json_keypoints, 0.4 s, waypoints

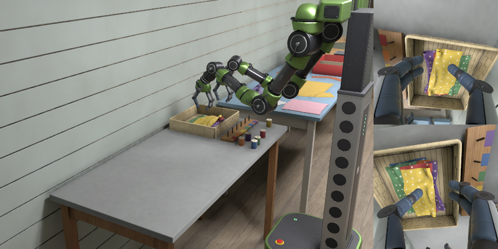R 641 -89 161, 0 0 -100, -100 0 0, 48, tips 0 -33 145, 12 32 146, -12 32 147. L 655 126 169, 0 0 -100, 100 8 0, 45, tips 0 32 145, 12 -31 147, -12 -30 147. Base. Camera -466 2096 897, 50 -80 -35, -85 -53 -1
{"right": {"points": [640.7, -89.4, 280.7, 674.5, -89.4, 160.7, 606.8, -89.2, 160.8], "thumb": [0.0, -33.3, 145.0], "index": [11.5, 31.5, 146.4], "middle": [-11.5, 31.5, 146.5]}, "left": {"points": [654.9, 126.2, 288.6, 687.7, 128.7, 168.7, 622.6, 123.7, 168.5], "thumb": [0.0, 31.7, 145.2], "index": [11.5, -30.9, 146.9], "middle": [-11.5, -30.4, 146.7]}, "base": [0.0, 0.0, 0.000]}

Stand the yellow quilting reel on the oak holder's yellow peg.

{"right": {"points": [522.6, -131.2, 268.2, 557.0, -134.3, 148.3, 488.9, -129.2, 148.1], "thumb": [0.0, -33.6, 145.1], "index": [11.5, 31.8, 146.4], "middle": [-11.5, 31.8, 146.5]}, "left": {"points": [591.7, 287.4, 302.4, 622.1, 301.1, 182.6, 562.2, 274.7, 182.2], "thumb": [0.0, 32.4, 144.7], "index": [11.5, -31.3, 146.4], "middle": [-11.5, -30.4, 146.8]}}
